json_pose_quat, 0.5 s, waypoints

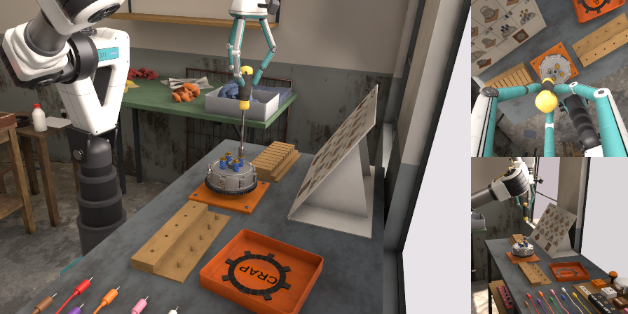R 505 4 300, -1 2 -100, -85 -53 0, 26, tips 0 -23 199, 14 7 197, -17 10 199. Base. Camera 848 -803 482, -37 84 -40, 91 42 4
{"arm": {"position": [0.505, 0.004, 0.300], "rotation": [0.007, -0.875, 0.484, 0.011], "gripper": 0.026, "thumb": [0.000, -0.023, 0.199], "index": [0.014, 0.007, 0.197], "middle": [-0.017, 0.010, 0.199]}, "base": [0.000, 0.000, 0.000]}

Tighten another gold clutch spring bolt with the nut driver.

{"arm": {"position": [0.502, 0.007, 0.299], "rotation": [0.012, -0.468, 0.884, 0.006], "gripper": 0.011, "thumb": [-0.001, -0.001, 0.192], "index": [0.005, 0.002, 0.193], "middle": [0.006, -0.013, 0.187]}}
